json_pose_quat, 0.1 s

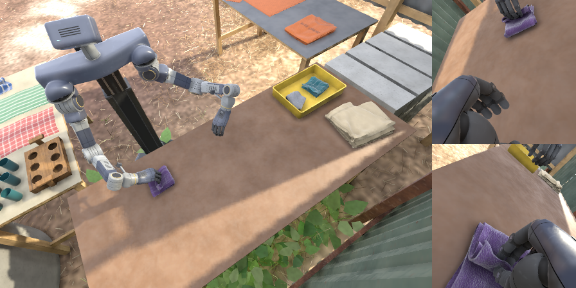R 469 -33 835, 0 20 -98, -1 98 20, 3, tips 16 41 123, 21 59 125, 4 59 125, -13 54 121, -28 56 109. L 438 409 933, -1 0 -100, -43 90 0, 47, tips 15 -16 124, 21 -78 125, 4 -78 126, -13 -78 122, -27 -80 109. Base. Camera 1130 97 1959, -50 20 -84, 50 86 -9
{"right": {"position": [0.469, -0.033, 0.835], "rotation": [0.001, 0.007, -0.995, -0.101], "gripper": 0.003, "thumb": [0.016, 0.041, 0.123], "index": [0.021, 0.059, 0.125], "middle": [0.004, 0.059, 0.125], "ring": [-0.013, 0.054, 0.121], "little": [-0.028, 0.056, 0.109]}, "left": {"position": [0.438, 0.409, 0.933], "rotation": [0.003, 0.221, -0.975, 0.001], "gripper": 0.047, "thumb": [0.015, -0.016, 0.124], "index": [0.021, -0.078, 0.125], "middle": [0.004, -0.078, 0.126], "ring": [-0.013, -0.078, 0.122], "little": [-0.027, -0.080, 0.109]}, "base": [0.000, 0.000, 0.000]}

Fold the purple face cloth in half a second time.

{"right": {"position": [0.469, -0.035, 0.835], "rotation": [0.001, 0.007, -0.996, -0.087], "gripper": 0.010, "thumb": [0.015, 0.034, 0.124], "index": [0.021, 0.061, 0.125], "middle": [0.004, 0.062, 0.125], "ring": [-0.013, 0.062, 0.121], "little": [-0.028, 0.063, 0.109]}, "left": {"thumb": [0.015, -0.017, 0.124], "index": [0.021, -0.077, 0.125], "little": [-0.027, -0.079, 0.109]}}
